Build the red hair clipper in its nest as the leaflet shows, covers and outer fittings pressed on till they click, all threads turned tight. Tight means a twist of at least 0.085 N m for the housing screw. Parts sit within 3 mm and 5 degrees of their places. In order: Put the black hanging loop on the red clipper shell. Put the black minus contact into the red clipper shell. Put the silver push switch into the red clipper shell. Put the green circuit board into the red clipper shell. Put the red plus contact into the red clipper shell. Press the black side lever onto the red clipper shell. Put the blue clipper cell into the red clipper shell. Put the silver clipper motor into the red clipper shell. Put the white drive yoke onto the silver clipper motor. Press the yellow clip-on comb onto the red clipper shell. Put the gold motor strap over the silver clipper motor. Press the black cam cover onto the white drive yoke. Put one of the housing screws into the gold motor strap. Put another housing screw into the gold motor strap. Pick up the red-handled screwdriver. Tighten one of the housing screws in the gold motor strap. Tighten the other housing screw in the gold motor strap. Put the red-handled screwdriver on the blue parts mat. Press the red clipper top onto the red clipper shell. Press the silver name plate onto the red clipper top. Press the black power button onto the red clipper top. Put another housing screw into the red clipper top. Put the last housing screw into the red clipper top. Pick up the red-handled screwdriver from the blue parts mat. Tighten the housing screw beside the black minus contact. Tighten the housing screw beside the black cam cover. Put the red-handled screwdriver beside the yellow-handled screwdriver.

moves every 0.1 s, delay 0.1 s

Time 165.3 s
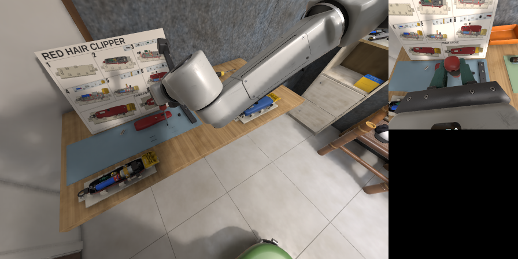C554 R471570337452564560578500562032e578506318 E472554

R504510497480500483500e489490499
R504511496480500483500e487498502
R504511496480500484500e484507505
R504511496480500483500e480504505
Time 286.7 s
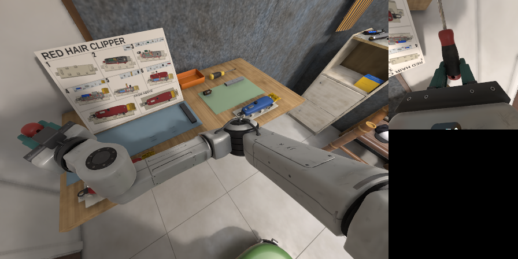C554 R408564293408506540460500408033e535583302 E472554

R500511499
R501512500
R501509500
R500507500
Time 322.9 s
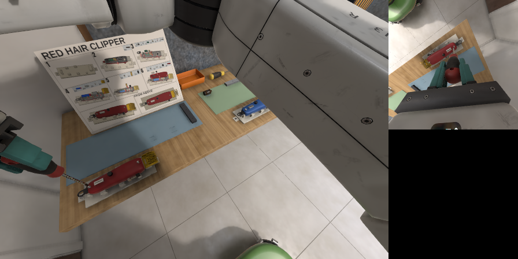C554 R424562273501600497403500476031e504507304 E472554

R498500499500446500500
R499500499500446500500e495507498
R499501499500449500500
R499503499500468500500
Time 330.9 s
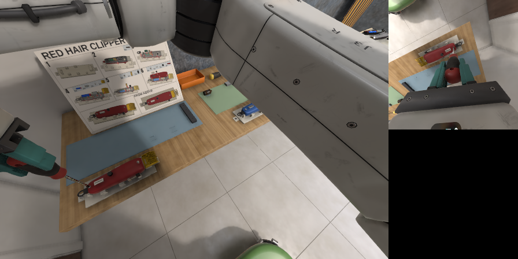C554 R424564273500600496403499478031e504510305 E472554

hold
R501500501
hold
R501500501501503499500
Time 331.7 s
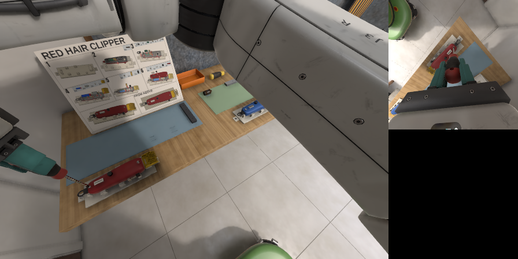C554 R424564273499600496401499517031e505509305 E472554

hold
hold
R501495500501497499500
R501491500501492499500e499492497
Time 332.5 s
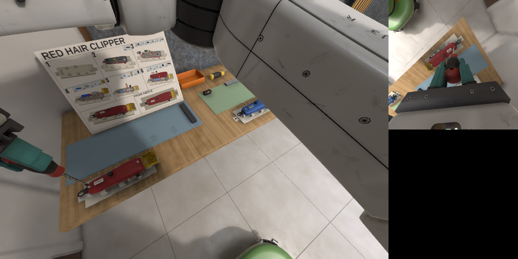C554 R424562273500600497401500489031e505508304 E472554

R498500499500445500500e493508497
R498500499500445500500
R499500499500446500500e496506498
R499501499500450500500
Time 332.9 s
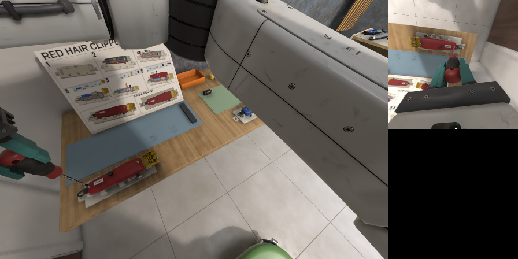C554 R423562273503600498439500421031e502512303 E472554

R500504499500468500500
R500507499500491500500
R501505500500517500500
R501502501500534500500e502495501
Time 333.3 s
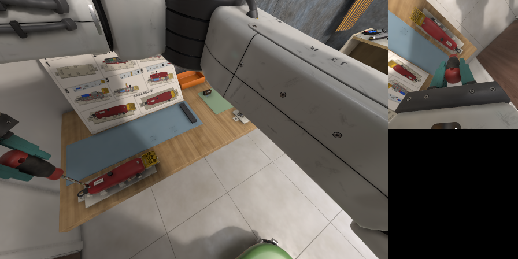C554 R423564272503600499481500402031e501515303 E472554

R501501501500526500500
R500501500500511500500
hold
hold
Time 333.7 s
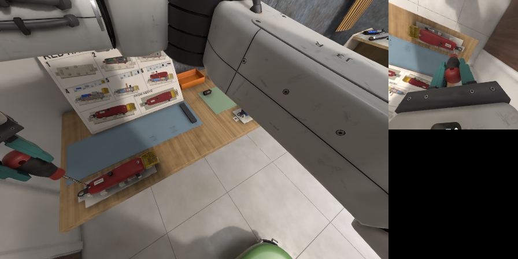C554 R423564273503600498450500413031e502514304 E472554

R501501500500515500500
R501501501500528500500
R501501501500522500500
hold
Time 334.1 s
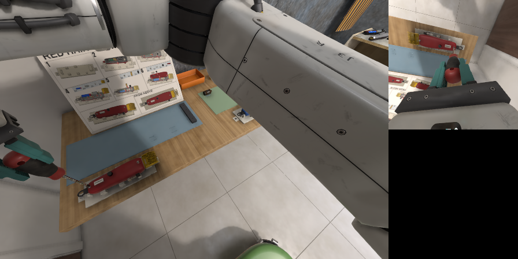C554 R423564273503600498434500425031e502513304 E472554

hold
hold
R501501500500516500500e502497501
R501501500500529500500
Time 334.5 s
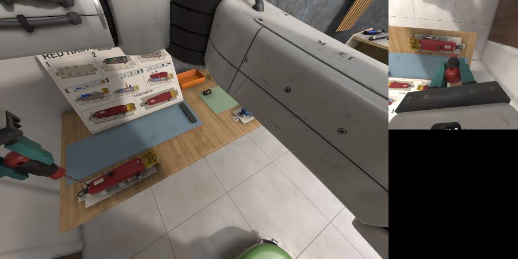C554 R423564273503600497429500430031e502513304 E472554

R501501500500522500500
hold
hold
R500501500500500500500
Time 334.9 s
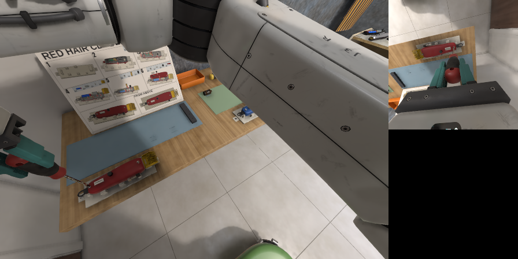C554 R424564273502600497412500453031e503512304 E472554

R500501500500503500500
R501501500500515500500e501495500
R501501500500527500500
R501501500500521500500
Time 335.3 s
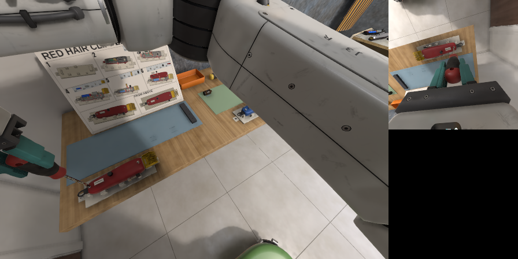C554 R424564273501600497408500461031e503512304 E472554

hold
hold
hold
R501500500500516499500
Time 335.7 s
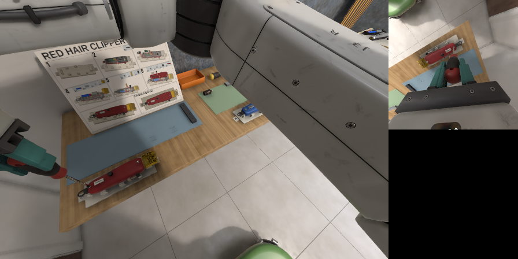C554 R424564273500600496402500479031e504511305 E472554

R502500500500529499500
R502500500501522499500e502495500
hold
hold
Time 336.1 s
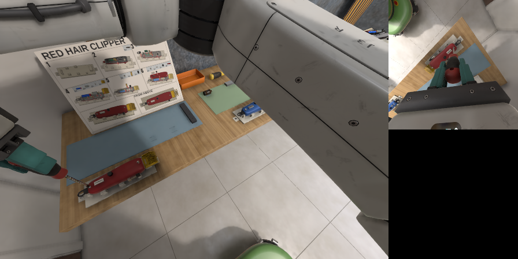C554 R424564273499600496400499506031e505510305 E472554

hold
R501500500500515499500
R501500500500528499500e502492499
R501500500501522499500
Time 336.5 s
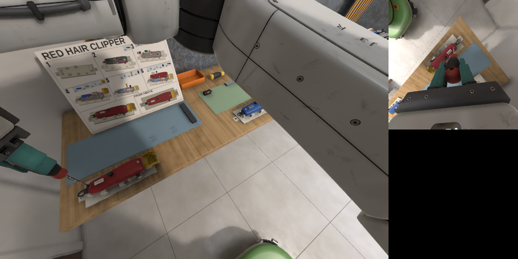C554 R424564273499600496401499515031e505510305 E472554

hold
R501500500
hold
R501499500
R501495501501498499500
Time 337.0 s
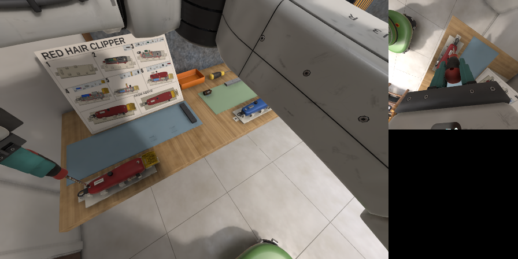C554 R424564273498600496406499534031e506508305 E472554

R501491500501493499500
R499492499500475500500
R499496500500457500500
R498499501500448500500e495509499
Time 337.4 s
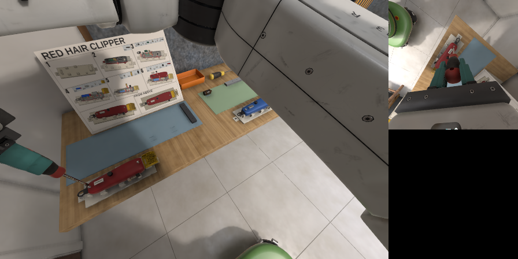C554 R424562273499600497402500518031e505507305 E472554

R498499500500446500500
R499500500500445500500e494508498
R499501499500445500500
R498500499500446500500e494506497
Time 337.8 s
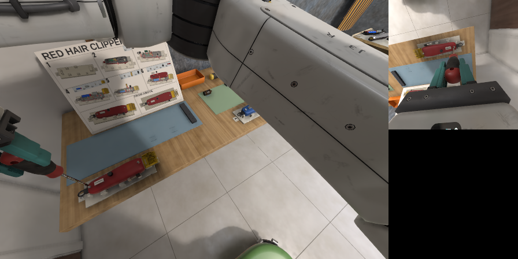C554 R424562273502600497418500443031e503512304 E472554

R498501499500450499500
R500504499500468500500
R500507499500491500500
R501505501500517500500
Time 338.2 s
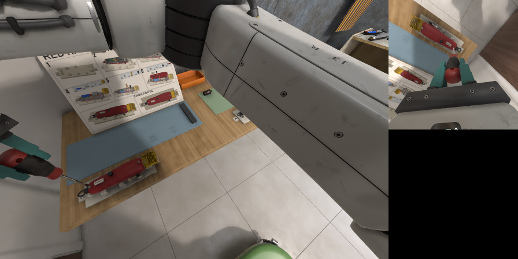C554 R423563273503600499471500404031e501515303 E472554

R501502500500533500500e502496501
R501501500500526500500
R500501500500511500500
hold
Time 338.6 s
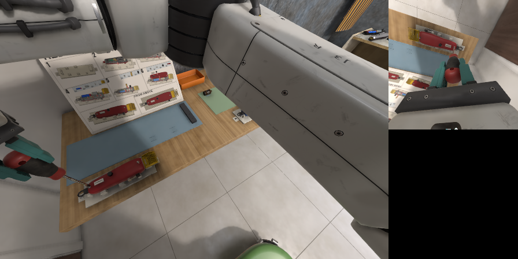C554 R423564273503600498443500418031e502514304 E472554

hold
R501501500500515500500
R501501500500528500500
R501501500500522500500
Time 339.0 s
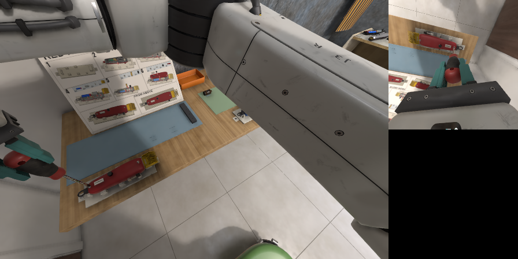C554 R423564273503600498435500424031e502514304 E472554

hold
hold
hold
R501501500500515500500e503495501
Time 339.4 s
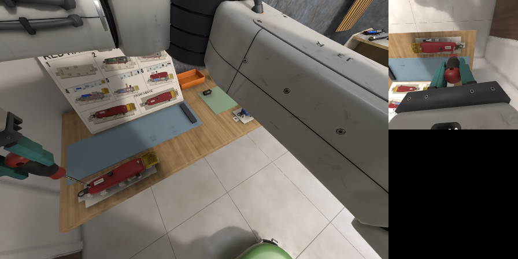C554 R423564273503600498421501438031e502514304 E472554

R501501500500528500500
R501501501500522500500
hold
hold
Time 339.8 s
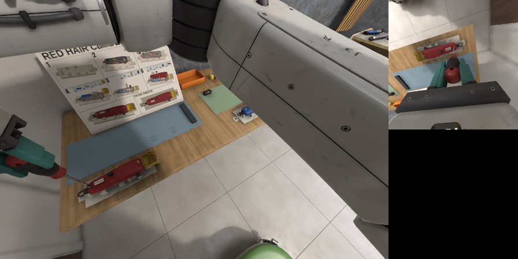C554 R424564273502600497408500461031e503512304 E472554

R501501500500500500500
hold
R500500500500499500490
R500498500500498500500
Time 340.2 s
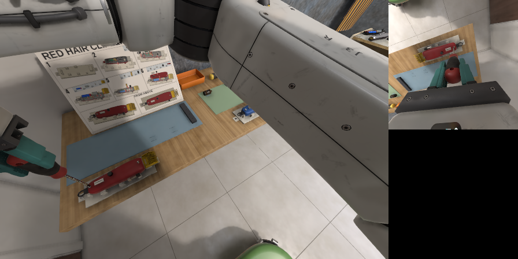C554 R424564273501600497407500462031e504512305 E472554

R500495499500497500500
R500490499500497500500
R500489500
R500492500
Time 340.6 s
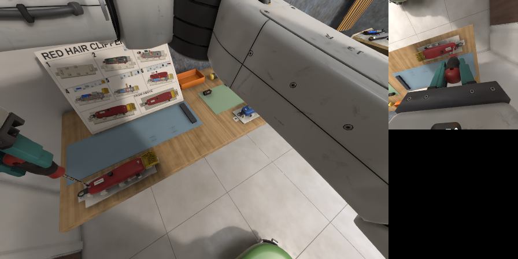C554 R424562273502600497409500459031e503512304 E472554

hold
hold
hold
R500493500500486501500
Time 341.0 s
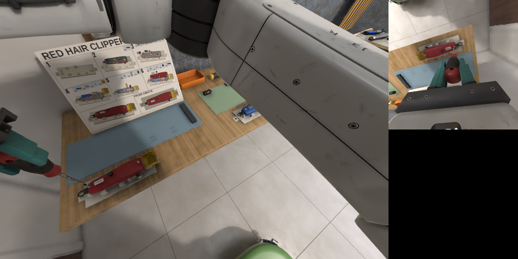C554 R424560273502600497409500459031e503511304 E472554

R500487500500471501500e499495498
R500490499500458501500e498499498
R500496499500450501500e499506500
R500500500500446501500e499510501
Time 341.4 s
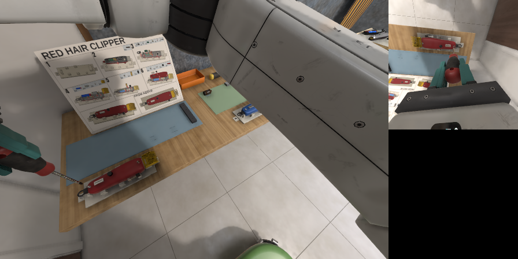C554 R424557273502600497437499422031e503510304 E472554

R500499499500446502500
R499499499500446502500e498507500
R499500499500445501500e500496499
R500499499500445501500e501492499
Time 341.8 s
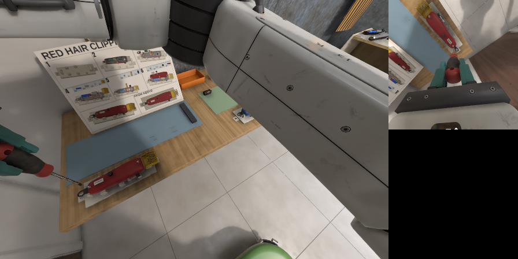C554 R423557273501600498512498401031e502514304 E472554

R500499499500445501500
R500500499500445501500e499504500
R499500499500445501500
R500499499500445501500e500494499
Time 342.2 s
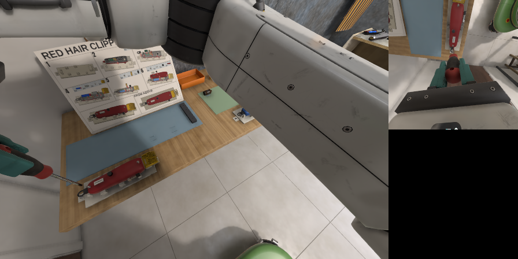C554 R423557272501600499586499449031e502514304 E472554

R500499499500445501500e500492499
R500498499500446501500
R499500499500446500500e499507500
R499500499500445500500
